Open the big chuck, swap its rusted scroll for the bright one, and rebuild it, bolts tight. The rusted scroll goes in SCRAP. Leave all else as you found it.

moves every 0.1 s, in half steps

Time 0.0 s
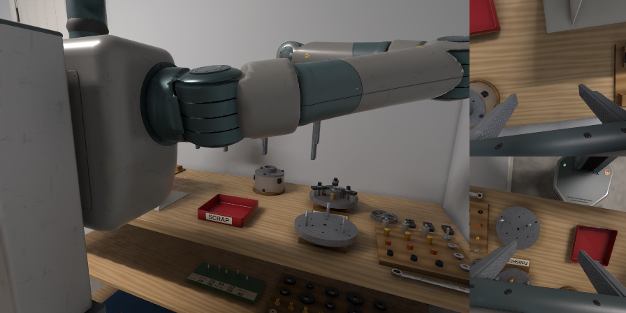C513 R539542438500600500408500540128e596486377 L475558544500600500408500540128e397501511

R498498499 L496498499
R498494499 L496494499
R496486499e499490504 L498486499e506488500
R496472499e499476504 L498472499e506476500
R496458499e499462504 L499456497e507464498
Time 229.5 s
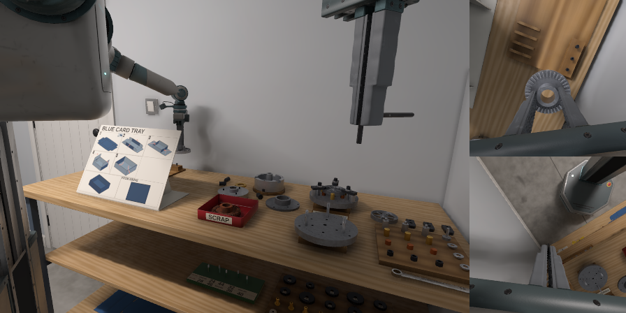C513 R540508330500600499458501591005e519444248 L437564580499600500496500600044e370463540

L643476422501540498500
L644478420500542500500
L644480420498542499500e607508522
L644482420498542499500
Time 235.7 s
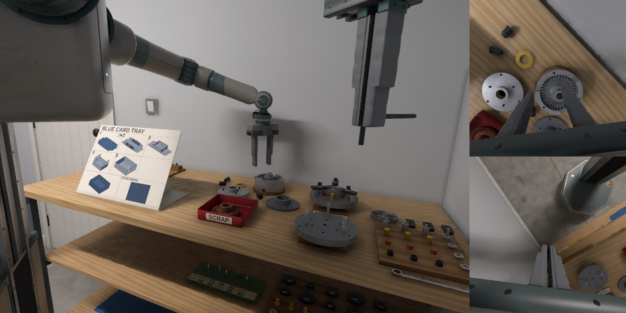C513 R540509330500600500458500591005e518445248 L527570530500600501590499543053e446475535

L348498534497536501500
L346516533497538501500
L357538531499536502500
L374556527499534502500
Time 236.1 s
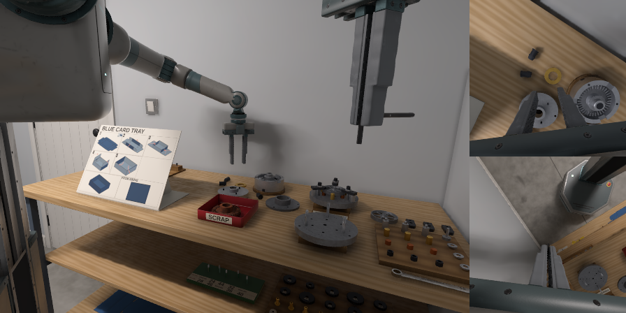C513 R540508330500600500458500591005e518445248 L502572536500600500598500522042e423473542

L402568520500530500500e435514507
L435570514500526500500e470518501
L463564507500518500500e494518498
L484554502
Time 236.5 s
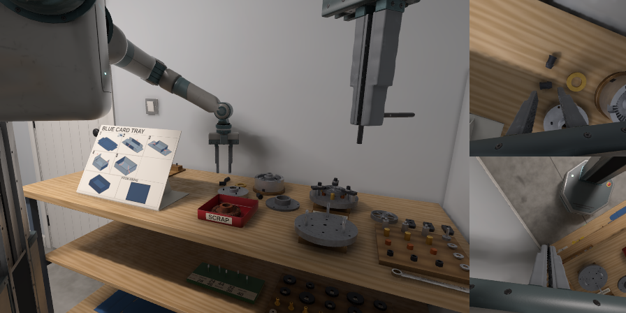C513 R540508330500600499458500591005e518444248 L489584539500600500600500506042e414475543

L494538500500504500500
L498520499
hold
hold
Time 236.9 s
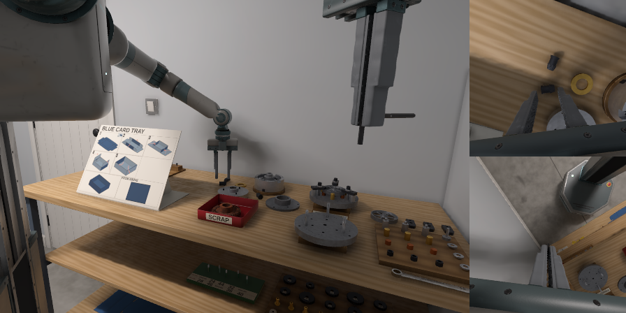C513 R540509330500600499458500591005e518444248 L488589539500600500600500504042e415477543

L499498497
hold
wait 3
L501498498
hold
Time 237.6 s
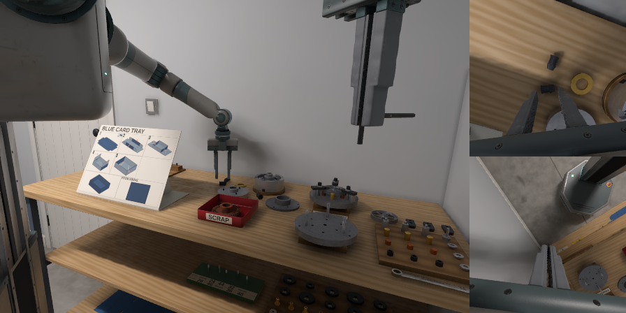C513 R540508330500600499458500591005e518444248 L488589539500600500600500504042e415477543

hold
hold
L497506503500506500500
L498514506500510500500
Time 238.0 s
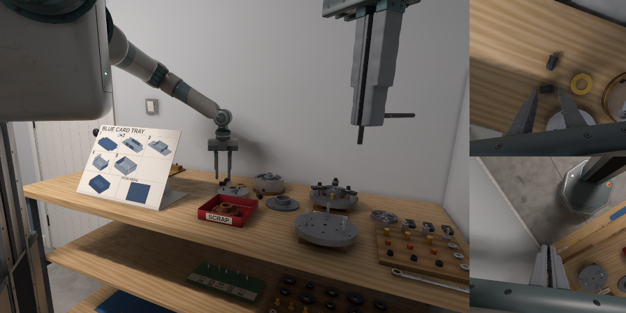C513 R540508330500600499458500591005e518444248 L488589539500600500600500504042e415477543

L498528506
L497536501
L498534499
L498526499
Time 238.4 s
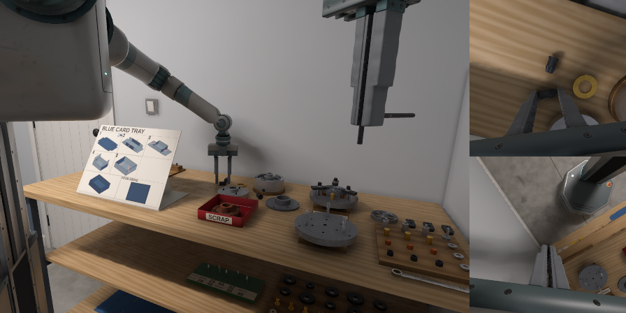C513 R540508330500600499458500591005e518444248 L488596539500600500600500500042e417480542

hold
hold
hold
L499498497500500500460
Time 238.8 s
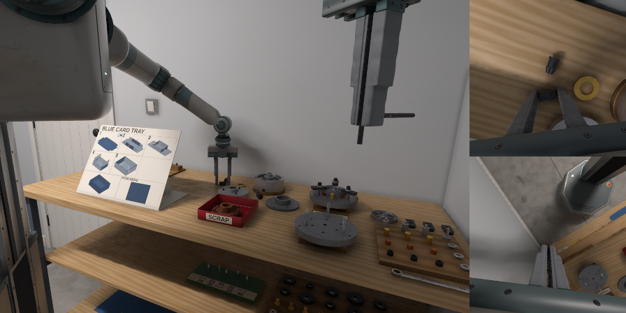C513 R540508330500600499458500591005e518444248 L488597539500600500600500500042e418481542

L499498497500500500460
L499498497500500500460
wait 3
L498490499
L498480499
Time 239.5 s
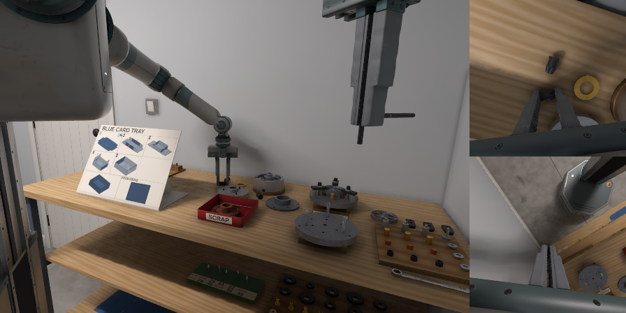C513 R540508330500600499458500591005e518444248 L488597539500600500600500500030e418481542

L501464498
L505452498
L518432492500498500500
L537416486e518468503
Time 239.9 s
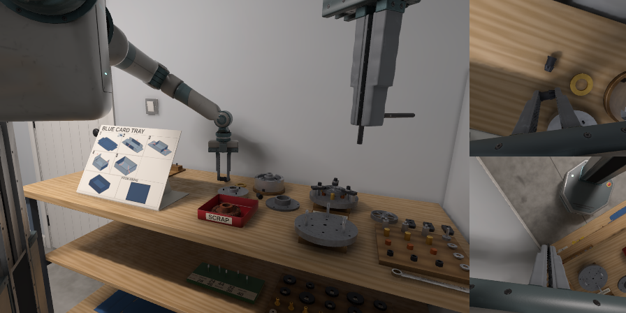C513 R540508330500600499458500591005e518444248 L489590539500600500600500500030e416478543

L570410473500498500500e548472497
L602416462500496500500e583476489
L625436453
L634456453500496500500
